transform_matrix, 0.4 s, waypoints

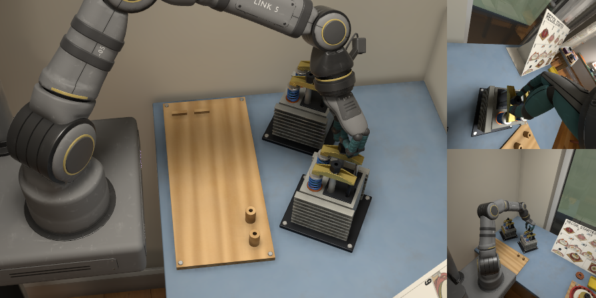R 526 41 167, -5 12 -99, 37 -92 -13, 14, tips 13 21 105, 13 57 106, 5 36 61. Base. Camera 230 -694 1071, 8 64 -77, 99 -12 0
matrix: 0.929 0.367 -0.052 0.526 0.370 -0.921 0.119 0.041 -0.004 -0.130 -0.991 0.167; gripper: 0.014; thumb: 0.013 0.021 0.105; index: 0.013 0.057 0.106; middle: 0.005 0.036 0.061
base: 0.000 0.000 0.000

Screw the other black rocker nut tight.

matrix: 0.230 0.965 -0.123 0.526 0.973 -0.228 0.031 0.042 0.002 -0.127 -0.992 0.166; gripper: 0.013; thumb: 0.013 0.020 0.105; index: 0.013 0.058 0.106; middle: 0.005 0.037 0.062
